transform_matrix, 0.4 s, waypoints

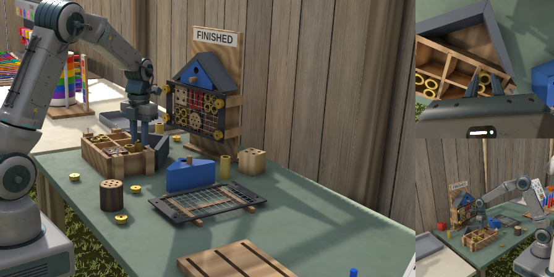R 512 163 87, 0 0 -100, 42 -91 0, 27. Base. Camera -269 -1219 597, 58 76 -30, 80 -60 3
matrix: 0.907 0.420 -0.004 0.512 0.420 -0.907 -0.004 0.163 -0.005 0.002 -1.000 0.087; gripper: 0.027
base: 0.000 0.000 0.000

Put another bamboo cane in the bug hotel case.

matrix: 0.903 0.430 0.004 0.513 0.430 -0.903 -0.002 0.163 0.003 0.004 -1.000 0.081; gripper: 0.024
